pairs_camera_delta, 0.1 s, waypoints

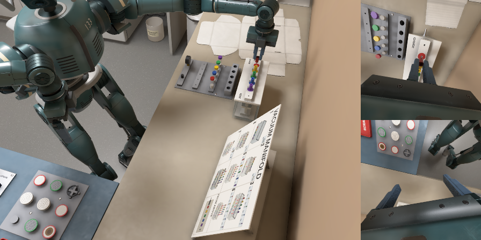R -328 8 876, 3 62 79, -15 -77 61, 110. L 315 -260 1203, 4 61 79, 95 23 -22, 12. Base. Camera 992, -4 -61 -79

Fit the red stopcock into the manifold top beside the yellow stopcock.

R: position x=+0 y=+0 z=+0 rotation rx=+0.2 ry=+0.7 rz=+0.6 | L: position x=+3 y=+3 z=+2 rotation rx=-0.1 ry=+0.3 rz=+0.5 grip=-12 | base forward=+0 left=+0 turn_left=+0.0
